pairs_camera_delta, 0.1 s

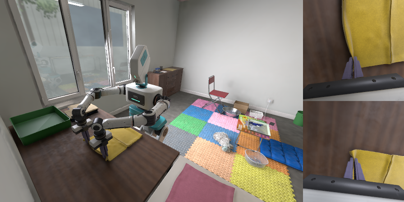R -489 304 969, 1 89 47, 61 -37 70, 5. L -310 364 847, 0 89 46, 61 -37 70, 6. Base. Camera 1478, 3 -91 -41

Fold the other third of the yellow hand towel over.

R: position x=-2 y=-9 z=-6 rotation rx=-1.5 ry=-0.5 rz=+1.0 grip=-2 | L: position x=-2 y=-8 z=-6 rotation rx=-1.5 ry=-0.4 rz=+0.8 grip=+1 | base forward=+0 left=+0 turn_left=+0.0
